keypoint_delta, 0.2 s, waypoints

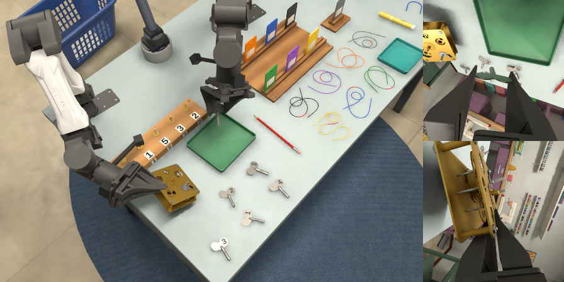R -162 811 383, 88 21 -42, 34 -90 26, 5. L -28 773 574, -8 84 -54, 85 34 40, 43. Camera 898, -5 85 53, 100 5 0

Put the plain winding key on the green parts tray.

R497518503499496496496504492 L497515501512490489520510507
